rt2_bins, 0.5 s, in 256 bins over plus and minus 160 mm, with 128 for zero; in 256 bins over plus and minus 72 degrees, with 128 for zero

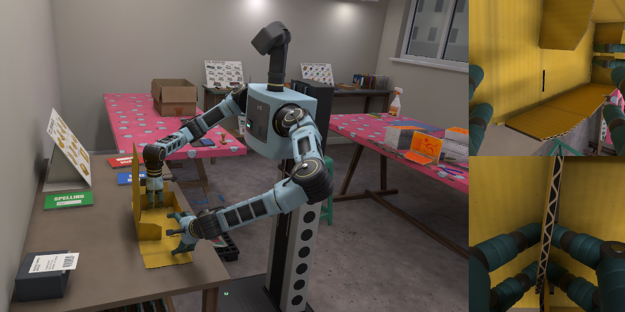R 481 -103 15, 1 0 -100, 1 100 0, 0, tips 19 -9 128, 19 4 127, -19 4 127, -19 -8 128. L 457 201 65, 26 -79 -55, 1 -57 82, 101, tips 19 59 131, 19 -59 132, -19 -57 132, -19 59 131. Base. Camera 703 1252 729, -35 -87 -34, -93 36 6

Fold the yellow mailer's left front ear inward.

0 128 128 128 128 128 128 255 128 128 128 128 128 128 128 128 128 128 128 128 161 117 128 127 128 128 22 128 128 128 128 127 127 128 127 128 128 128 128 128 128 128
